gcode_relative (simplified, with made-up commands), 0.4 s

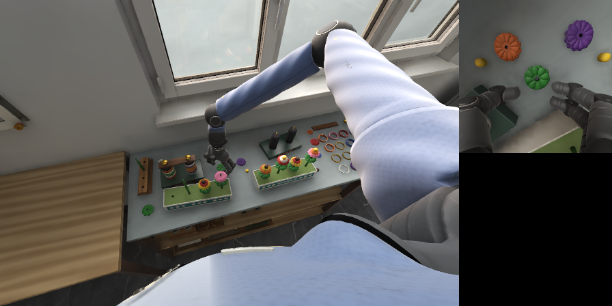R 640 -105 778, 0 1 -100, -71 -70 -1, 52, tips 0 -38 162, 15 37 163, -15 37 163. Base. Head -15 55. Camera 128 -24 1652, 55 -15 -82, -26 -97 0

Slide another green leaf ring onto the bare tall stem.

G91 G1 X4.0 Y-4.6 Z-7.3 A0.0 B0.0 C0.0 S52.2
